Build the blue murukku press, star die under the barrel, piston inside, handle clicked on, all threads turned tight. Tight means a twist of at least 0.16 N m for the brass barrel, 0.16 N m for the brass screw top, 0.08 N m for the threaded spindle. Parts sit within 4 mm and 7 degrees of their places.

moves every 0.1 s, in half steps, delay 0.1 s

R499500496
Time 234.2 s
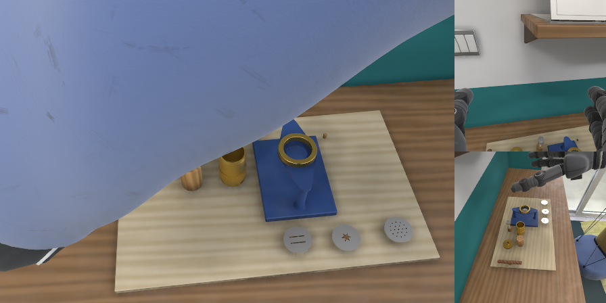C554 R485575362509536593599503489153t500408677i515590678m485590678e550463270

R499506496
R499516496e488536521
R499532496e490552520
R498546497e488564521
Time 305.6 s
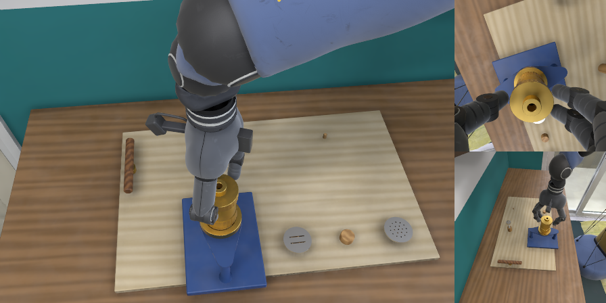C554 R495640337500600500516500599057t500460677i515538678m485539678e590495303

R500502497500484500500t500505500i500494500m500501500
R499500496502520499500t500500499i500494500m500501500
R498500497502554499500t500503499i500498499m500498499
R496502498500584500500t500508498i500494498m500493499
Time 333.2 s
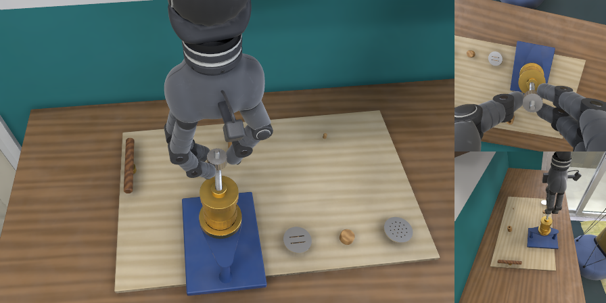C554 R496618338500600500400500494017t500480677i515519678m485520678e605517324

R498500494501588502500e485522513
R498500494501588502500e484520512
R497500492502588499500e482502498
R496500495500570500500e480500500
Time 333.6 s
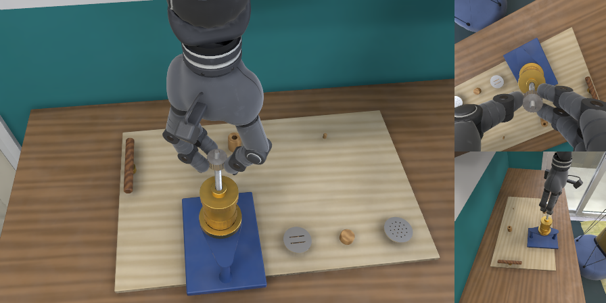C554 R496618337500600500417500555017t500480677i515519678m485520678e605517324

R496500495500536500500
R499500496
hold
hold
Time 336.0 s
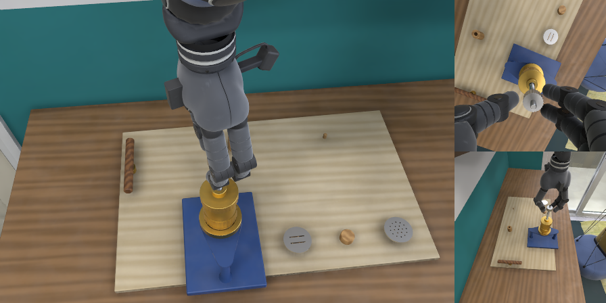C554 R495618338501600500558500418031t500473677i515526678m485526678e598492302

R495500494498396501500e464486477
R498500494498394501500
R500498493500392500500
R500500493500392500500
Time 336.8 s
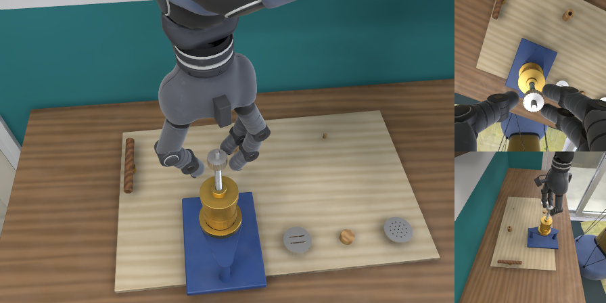C554 R494618337501600500583500556031t500473677i515526678m485526678e589481285

R502500496500402500500e477508506
R502500496498406501500t500506500i500495500m500495500e486518522
R502502496498416501500e498530541
R501502494500432500500t500506500i500495500m500495500e503536555
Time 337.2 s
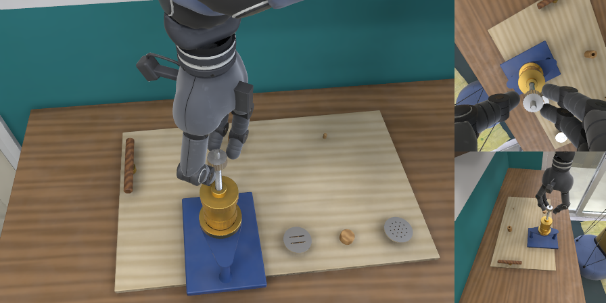C554 R495618337500600500529500596024t500477677i515523678m485523678e591481285

R501502494500454500500t500506500i500495500m500495500e500536554
R499500496t500503500i500499500m500501500e497538554
R496500495500514500500t500504498i500497499m500497499e502552568
R495502496500548500500t500507496i500494497m500494497e508568586
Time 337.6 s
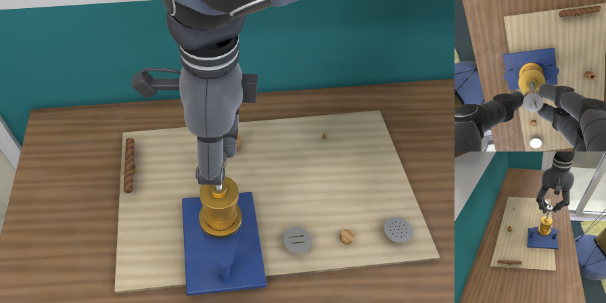C554 R495618336500600500513500599019t500480677i515522679m485522679e596486294

R496502498500580500500t500509496i500492497m500491497e503568579
R496500498502598499500i500492497m500490497
R496500498502604499500t500510496i500492497
R496500498502604499500
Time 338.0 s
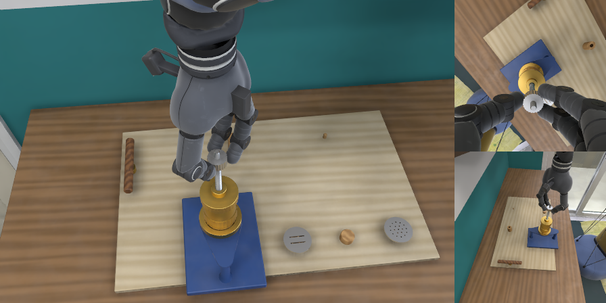C554 R494619337500600500571500571017t500481676i515520678m485521678e600496305

R496500498500602500500m500490497
R497500500500604500500t500510496
R499500498500604500500e488540538
R499500498503604500500
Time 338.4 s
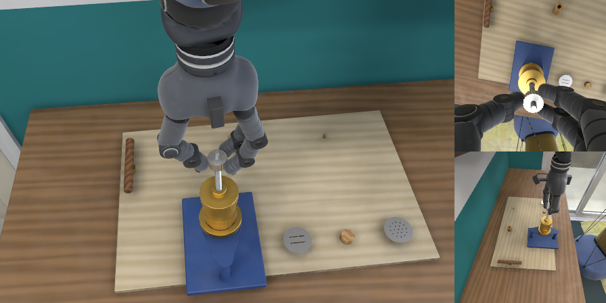C554 R494619338500600500600500503017t500481676i515520677m485521678e601502312

R498500497503602500500
R499500498502596499500e483530524
R499500498500590500500e482522516
R499498496502590499500
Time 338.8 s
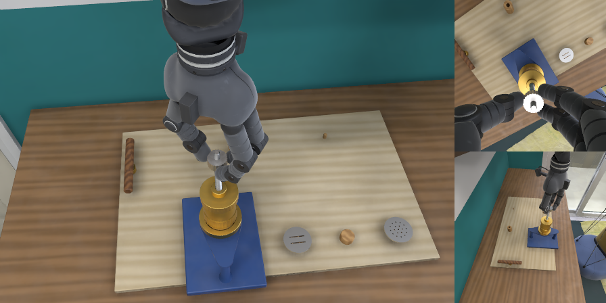C554 R495619338500600500578500437017t500481676i515520677m485521678e602506316

R500500497500596500500
R500500497501602502500e489538530
R502500496501602502500
R501500494502600499500
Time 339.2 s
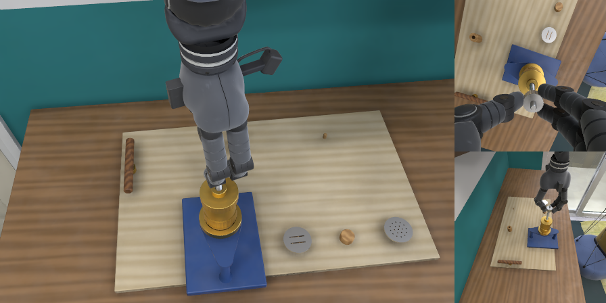C554 R495619339500600500517500401017t500481676i515520677m485520678e604511320

R499500496502598499500
R499500496500598500500e486534525
R501500494500600500500
R501498494500600500500
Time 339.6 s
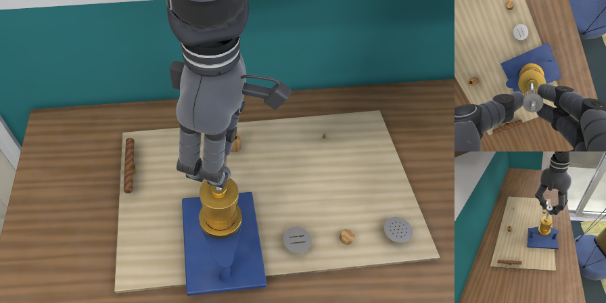C554 R496619338500600500448500415017t500480676i515519677m485520678e605516324

R501500494502598499500e488534521
R500500493502594499500e485518511
R500498493502592499500e483500497
R500498493501590502500e487506502
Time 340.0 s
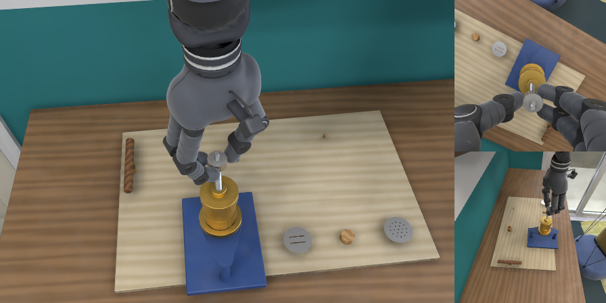C554 R496620338501600500405501468017t500480676i515519677m485520678e605518325

R498498494501588502500
R499500496500586500500e485524516
R498500494500586500500e482500498
R497498492502588499500e482500498
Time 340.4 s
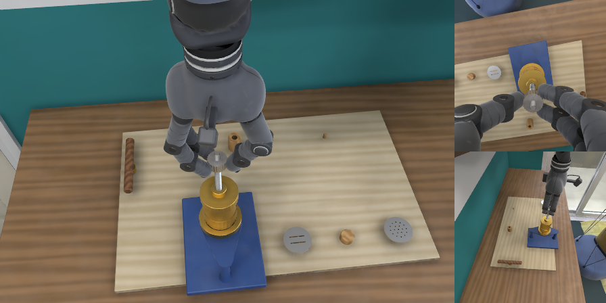C554 R496620337500600500405500531017t500480676i515519677m485520678e605518325

R498498494502586499500e484516509
R499500496500560500500
R499498496500526500500
Rt500510497i500494499m500492497
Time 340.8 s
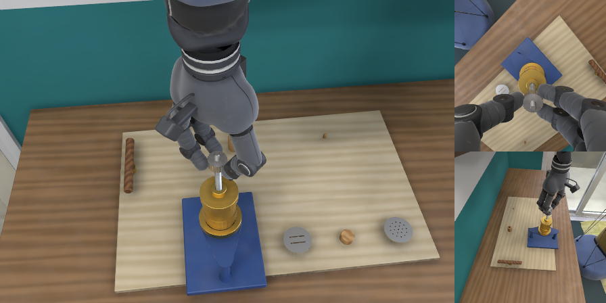C554 R496620337500600500427500568017t500480676i515519677m485520678e605519326

R499498496t500507498i500496500m500494498
Ri500496499
hold
Rm500493497
R502498496
hold
Rt500508497i500495498m500492497
Rt500509497i500494498m500491497
Rt500510496i500493497m500490496
Rt500506498i500496499m500494498
R500498497500498500500t500501500i500499500m500499500e484500499
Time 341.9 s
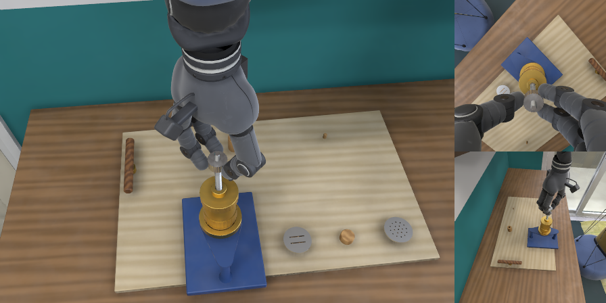C554 R496620337500600500426500568017t500481676i515520678m485521678e605519326

R500498497500488500500t500498500i500501500m500501500e485484489
R500498497500468500500t500497500i500503500m500503500
R499498498500444500500t500496500i500504500m500504500
R500500500500420500500t500494500i500504500m500505500
